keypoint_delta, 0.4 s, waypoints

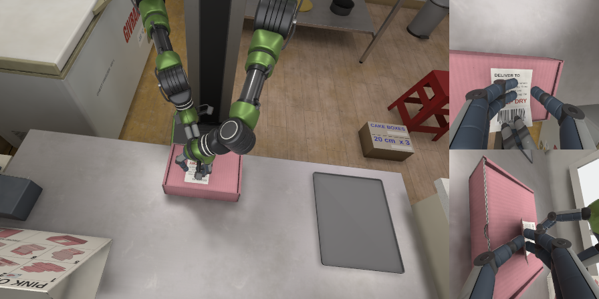R -23 733 436, 34 52 -78, -8 -81 -58, 0, tips 0 -6 145, 12 7 147, -12 6 146. L -43 731 364, -21 98 0, -97 -21 9, 21, tips 0 19 145, 12 -19 147, -12 -18 147. Base. Camera 1624, 7 85 52, 100 -8 0

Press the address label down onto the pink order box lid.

R500500500500500500500500500t500511494i500492497m500490495 L500526500495499501504501500t500500500i500500500m500499500 B500500500
